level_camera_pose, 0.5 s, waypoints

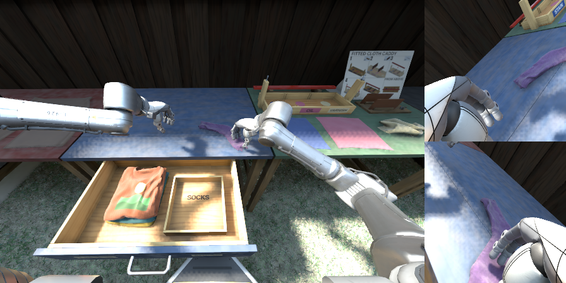R 127 466 465, -6 100 0, -51 -4 86, 45, tips 14 20 134, 25 82 135, 7 82 135, -11 82 132. L -200 394 486, 4 99 10, -36 10 -93, 35, tips 14 -25 135, 25 -76 136, 6 -76 135, -12 -77 132. Base. Head 0 45. Camera 1302, 0 71 70, 100 0 0
R532616366494600500449496586045t500500500i500500500m500500500r500500500 L450598372504599510464510407035t500500500i500500500m500500500r500500500 B500500500 E500500

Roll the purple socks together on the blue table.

R529617370495600497449500586045t500499500i500499500m500501500 E499500
